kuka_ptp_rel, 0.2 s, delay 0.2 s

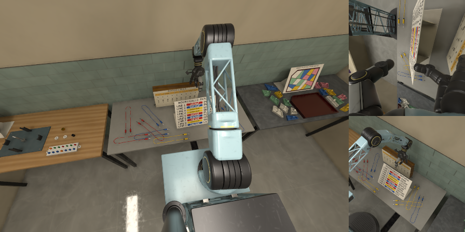R joints 6 58 -3 73 -3 77 -10, 745 -119 387, -47 -3 -88, 88 5 -47, 48, tips 0 -45 171, 30 125 157, 0 27 160, -30 125 157. Torso joints 886. Base. Camera 8 193 1173, 52 -8 -85, -14 -99 0

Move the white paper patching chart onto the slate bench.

PTP_REL {A1 0.22, A2 -0.08, A3 0.39, A4 -0.04, A5 -0.30, A6 0.12, A7 0.20}
GRIP(29.5)
SET_thumb({thumb_x 0.0, thumb_y 4.3, thumb_z 0.5})
SET_torso({t1 -5.4})
